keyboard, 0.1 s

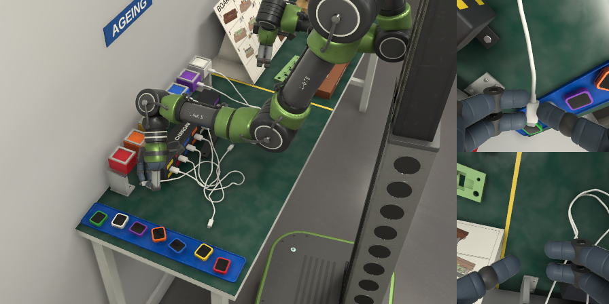R 109 1135 1491, -8 100 1, -12 0 -99, 22, tips 0 -20 130, 12 19 131, -12 19 131. L -225 1210 1042, -26 96 -12, 37 -1 -93, 7, tips 0 12 129, 12 -12 131, -12 -12 130. Base. Camera 1292, 0 72 69, 100 0 0

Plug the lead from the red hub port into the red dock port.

R> x1 L> a3 r5 w5 i1 e4 l1 x7
